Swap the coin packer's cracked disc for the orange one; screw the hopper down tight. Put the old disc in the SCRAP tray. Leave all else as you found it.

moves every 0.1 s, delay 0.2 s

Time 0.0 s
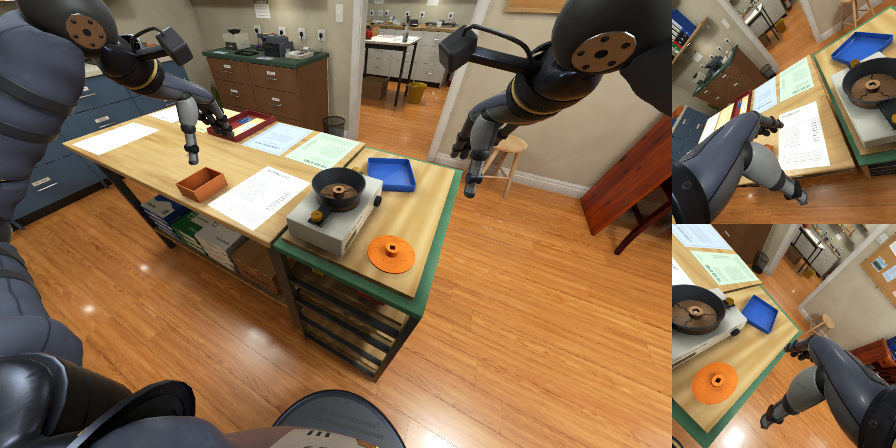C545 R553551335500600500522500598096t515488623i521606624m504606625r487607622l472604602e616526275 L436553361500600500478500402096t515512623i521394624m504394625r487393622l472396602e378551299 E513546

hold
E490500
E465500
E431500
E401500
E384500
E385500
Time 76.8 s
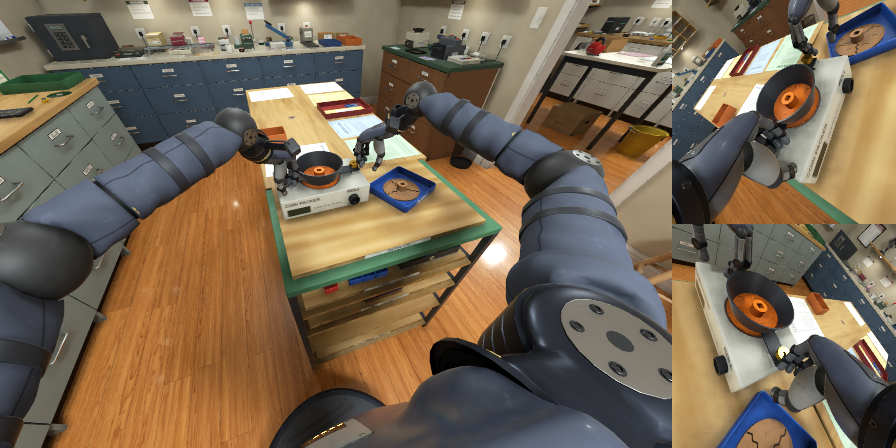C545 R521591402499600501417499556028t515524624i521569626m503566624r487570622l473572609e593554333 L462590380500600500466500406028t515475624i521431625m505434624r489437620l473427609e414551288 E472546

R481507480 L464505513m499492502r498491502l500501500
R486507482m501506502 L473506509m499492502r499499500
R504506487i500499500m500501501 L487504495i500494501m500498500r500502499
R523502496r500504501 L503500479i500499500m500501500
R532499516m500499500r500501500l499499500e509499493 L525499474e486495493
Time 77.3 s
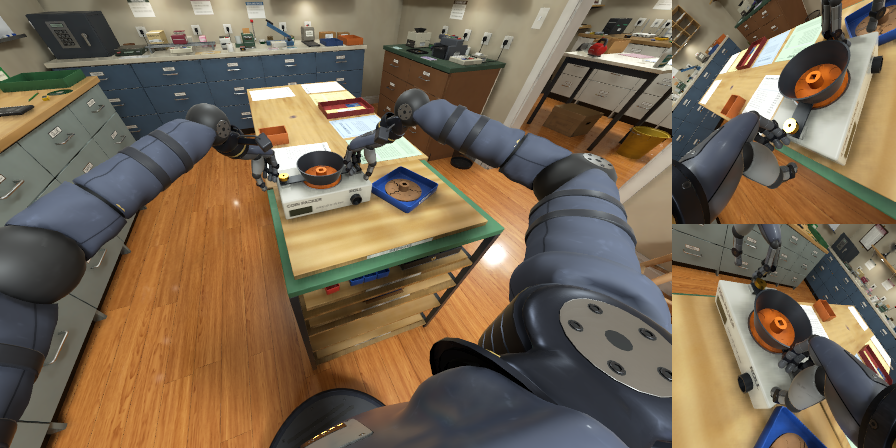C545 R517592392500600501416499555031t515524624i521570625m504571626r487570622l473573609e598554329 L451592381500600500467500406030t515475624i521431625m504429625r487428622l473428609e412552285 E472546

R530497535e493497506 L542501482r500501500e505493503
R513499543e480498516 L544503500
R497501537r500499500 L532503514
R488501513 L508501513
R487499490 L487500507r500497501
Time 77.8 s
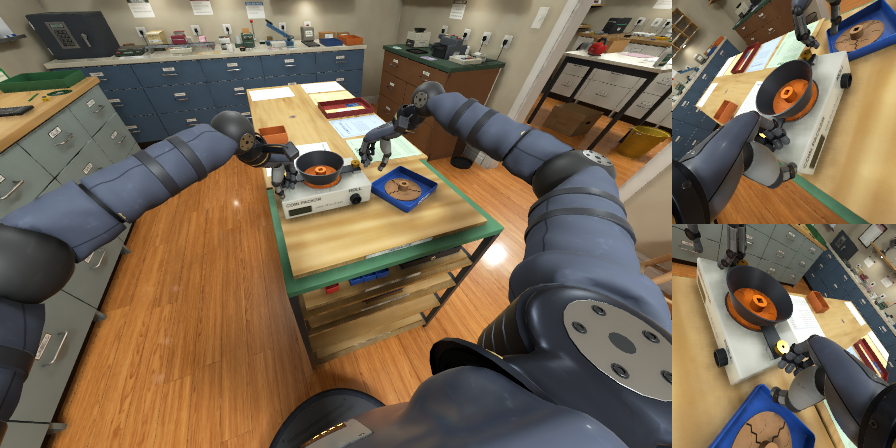C545 R526591409499600500416500555030t515524624i521569625m504570626r488570622l472572609e592554333 L469592377500600500467500406029t515475624i521431625m504431625r487432621l473431609e416550287 E472546

R487500479 L476500507l499496501
R483502478i501502501 L470500510r499496501
R481503479i501505501 L464501512r498493502
R478506479 L465504512r498488503l500501500
R480507480i500501500m501506502 L464505513m499492502r498490502
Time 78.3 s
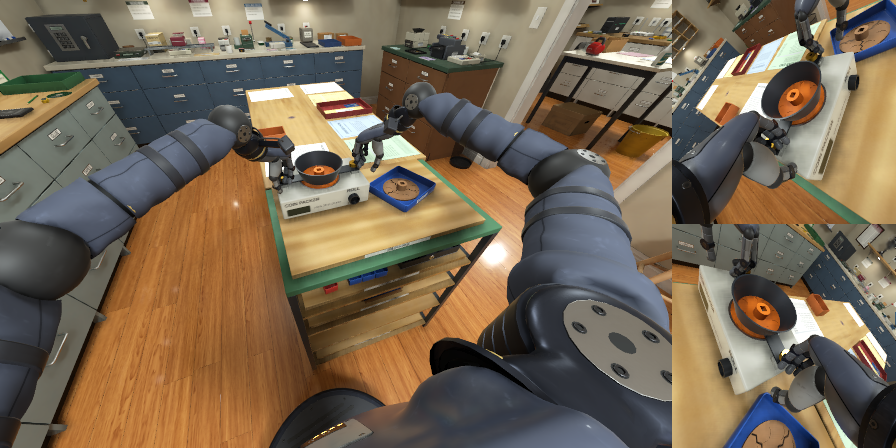C545 R520590401499600501417499555027t515524624i521569626m503564624r488570622l472572609e594554332 L461590381500600501466501406026t515475624i521431625m506438623r489435621l473427610e414551288 E472546

R486507482i500499500m500506502 L473506509m498492503r499499500
R504506487m500501500r500506501 L487504494i500494501m499498501r500503499
R521502493r500505501 L500500480i500499500m500501500e477498488
R520500496r500503500l500499500 L503499482e483496491
R508499498r500501500 L503499493r500501500
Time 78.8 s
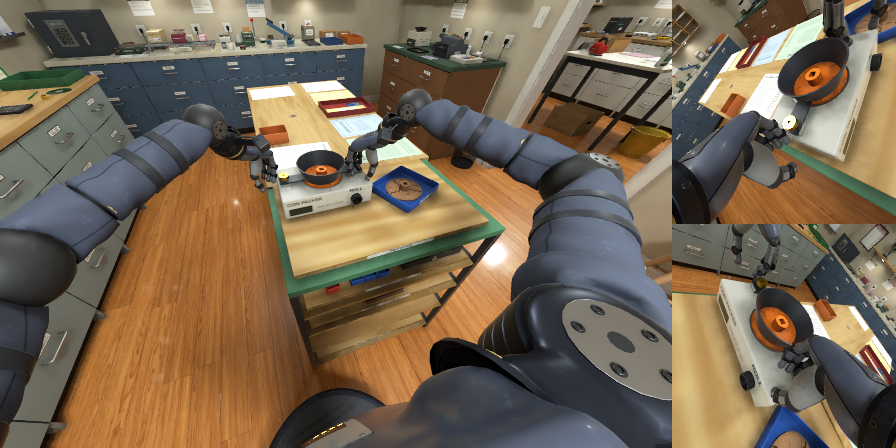C545 R520592392500600501416500555030t515524624i521569625m504570625r488570622l472572609e600554328 L452591378500600500467500406030t515475624i521430625m504430626r487429622l473428609e409551284 E472546

R501501500r500499500
hold
R499500500 L498500500
hold
R506498510 L511500496
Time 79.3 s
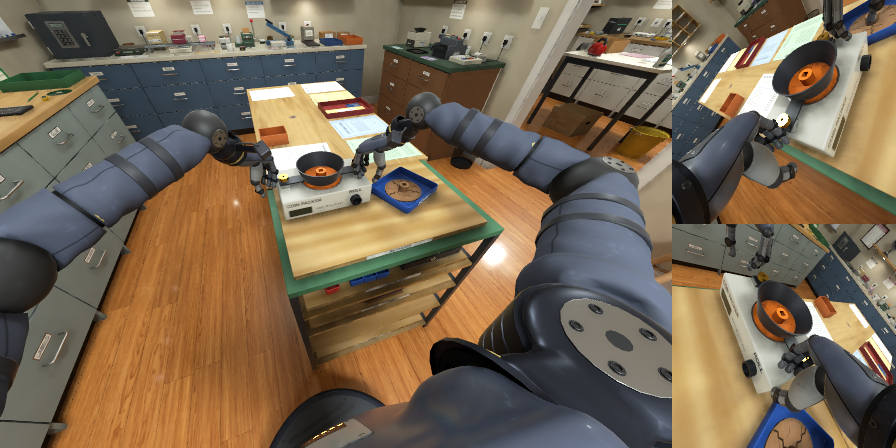C545 R522593392500600500416500555030t515524624i521569625m504570625r488570622l472572609e601554327 L452592377500600500467500406030t515475624i521431625m504431625r487430622l473428609e407552283 E472546

R519498529 L532501489
R519499541 L543502493
R505500541 L540502507
R492500525 L522501514
R487500501 L498501510
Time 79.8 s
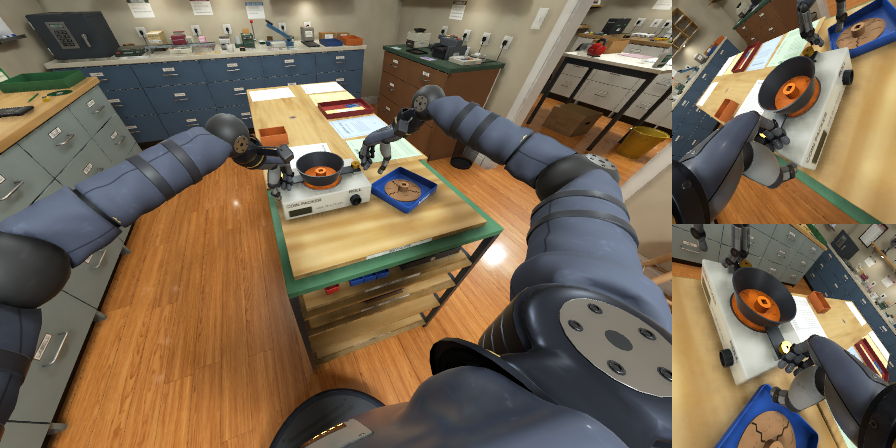C545 R527592407500600500416500555030t515524624i521569625m504570625r488570622l472572609e593555332 L467593376500600500467500406030t515475624i521431625m504431625r487433621l473428609e414551287 E472546

R487499484 L481500506
R486501478 L473500508r499497501l498495500
R482502478i501504501 L467501511r498495501
R480504480i501505501 L464503512r498490502l500499500
R479507479i500501500 L465505512m499496501r498489502l500501500
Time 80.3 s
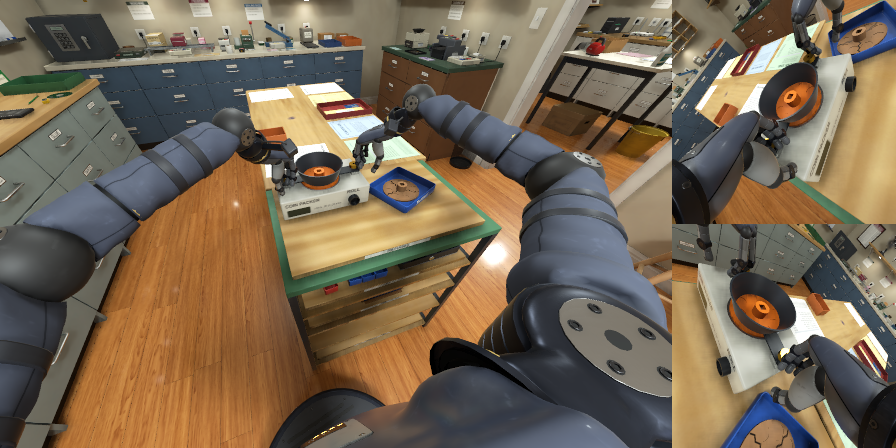C545 R521591402499600501417499556028t515524624i521568625m503565624r488570622l472572609e594555332 L462591380500600501466500406027t515475624i521431625m506435624r489437620l472427609e414552288 E472546

R482508480m501507502 L469507512m499490503r499497501
R494506484m500503501 L480505503i500495501m499496501r500501500
R514504491r500506501e504500498 L495502486i500496501m499499500r501503500e480497490
R529499506m500499500r500502500e512496492 L514499475i500499500m500501500
R534498526 L535499476
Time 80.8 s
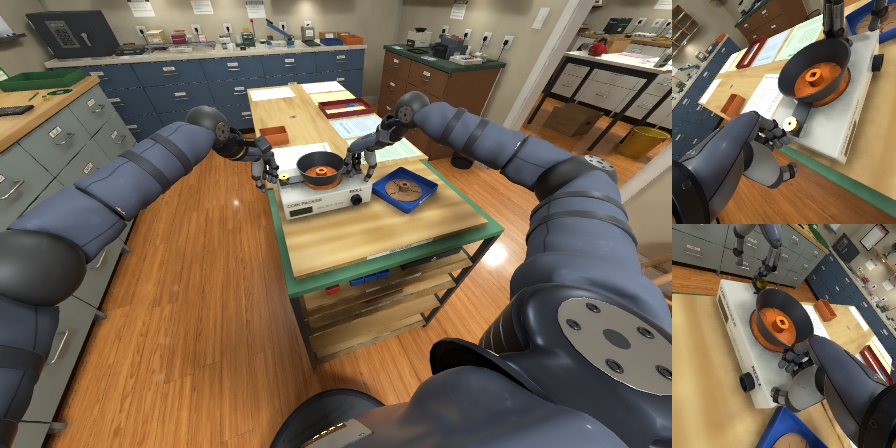C545 R520593393500600500416500555031t515524624i521569626m504570626r488571622l472572609e599555328 L452592378500600500467500406030t515475624i521430625m504430625r488429622l472428609e410552285 E472546

R523498540r500499500 L544502490
R504501542 L540503508
R491501526 L521502515
R486500500 L496501510
R487499483 L481500506
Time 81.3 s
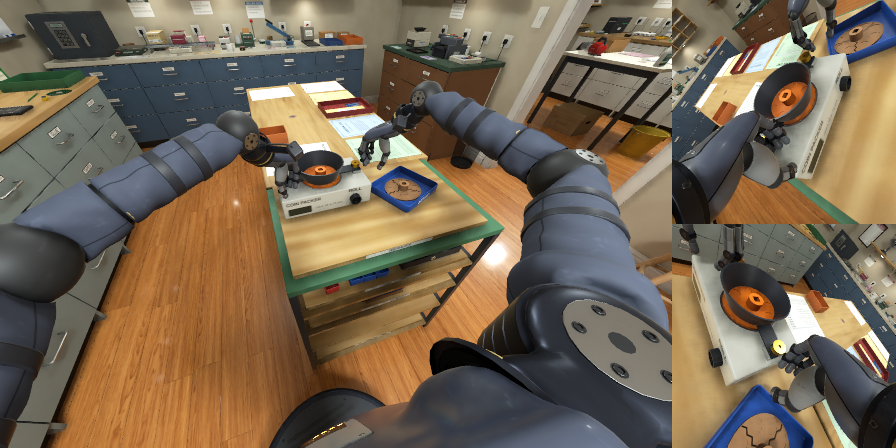C545 R525592409500600500416500555030t515524624i521569626m504569625r488570622l472572609e592554333 L469592378500600500467500406029t515475624i521432625m504430625r488431622l473432609e417551288 E472546

R486501478 L474500508l498496501
R482503478 L468500511r497496500l498496500e494499497
R479504480i502504501 L463502512r496491502l500499500e494497498
R479506479i501501500 L464505513r497489502
R482507481m500507502 L467507513m499491503r499496501l500501500
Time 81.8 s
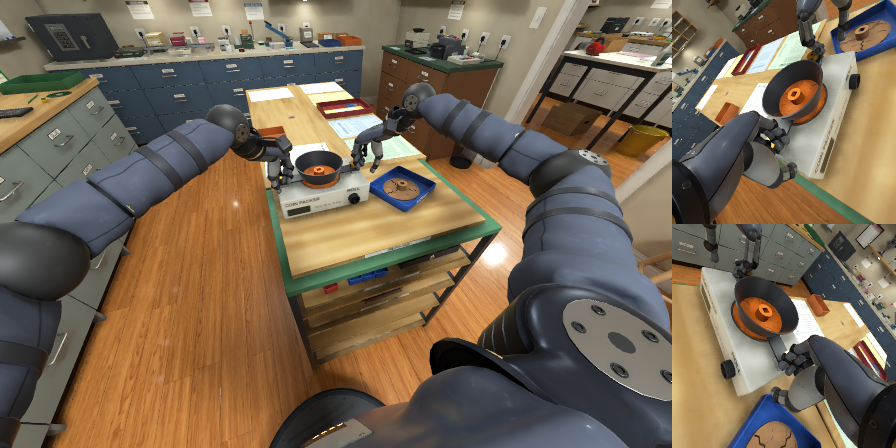C545 R518591399499600501417499555028t515524624i521570626m504565624r488567621l472572609e595554332 L457590382500600501466501406026t515475624i521433624m505436623r487430621l472427609e414551288 E472546

R494507484m500503501 L479506503m499496501r501501500
R515504491m500501500r500505502 L495502486m499499500
R529499505r499503501 L514499475m500501500
R533497526m500499500r500501500 L535500476
R522499540r500499499 L544502490
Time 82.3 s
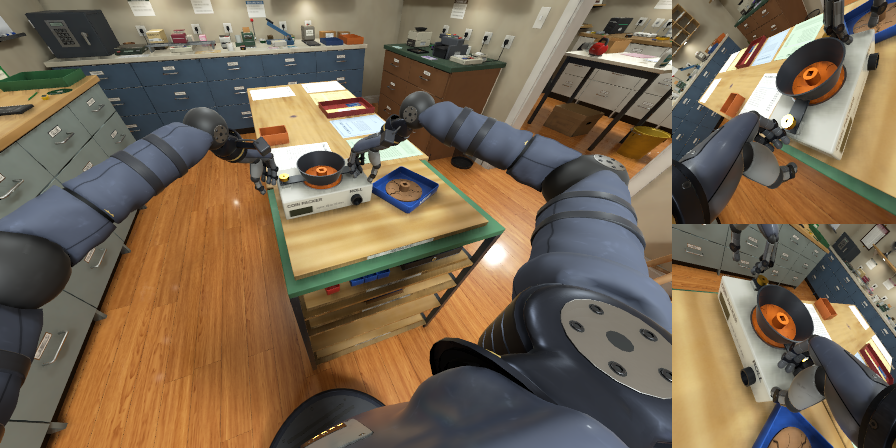C545 R522592394500600501416500555031t515524624i522569625m504570625r488571622l472572609e600554328 L454592377500600500467500406030t515475624i521431625m504430625r487430622l472428609e408552284 E472546

R504501542 L540503508
R492501526e479497516 L521501515
R487499500 L496501510e509498504
R486498483 L481500506e496498498
R485501478i500501500 L473500508l499495500
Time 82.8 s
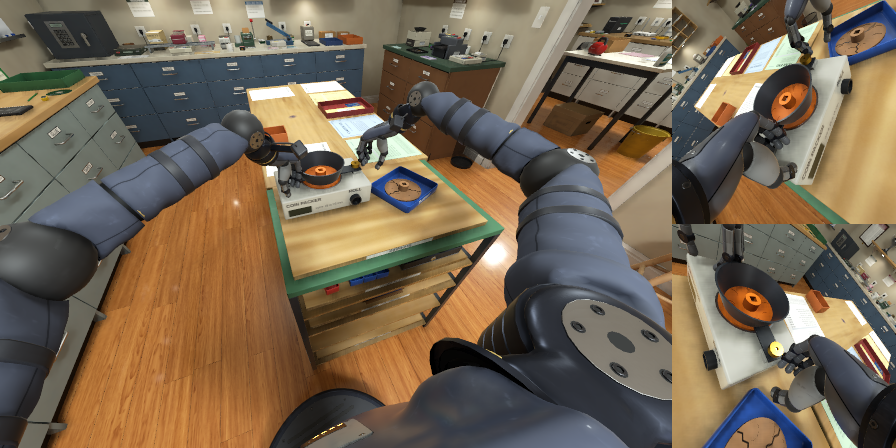C545 R524591407500600500417500555029t515524624i520567625m504569625r488570621l472572609e592553334 L468592378500600500467500406029t515475624i521431625m504431625r489433621l473431609e416551288 E472546

R482503479i501504501 L468500511r498495501l499496500
R480504480i501505501 L465503512r498490503l500499500
R479506479i500501500m501505501 L465505513m499496501r498490503l500501500
R481507480m501508502 L468507512m499490503r499497501
R494506484m500503501r500504502 L479506503m499495502r500501499
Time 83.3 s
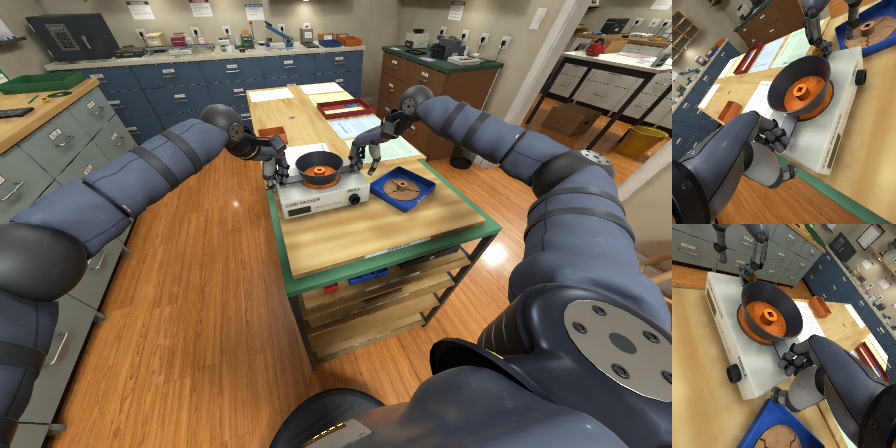C545 R518591398499600502417499555030t515524624i521570625m504567625r487566620l472572609e596554332 L456590382500600501466501406026t515475624i521435624m505434624r487428622l473427609e414551288 E472546

R515504491r500505502 L495502486i500497501m499499500r501502499
R529499506m500499500 L514499475m500501500
R532497526r500501500 L535499476r500501500
R522498540r500499500 L543501490m500501500
R504501542e475498519 L540503508e529495513
